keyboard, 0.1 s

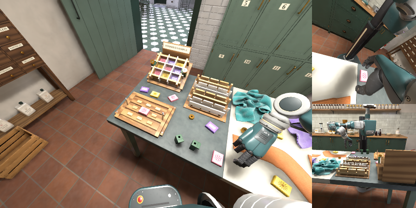R 332 465 126, -2 100 -3, -75 -4 -66, 64, tips 15 7 124, 24 86 126, 7 86 125, -10 40 66, -21 39 60. Base. Camera 555, 0 78 63, 100 0 0

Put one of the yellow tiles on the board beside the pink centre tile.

> d20 f5 s13
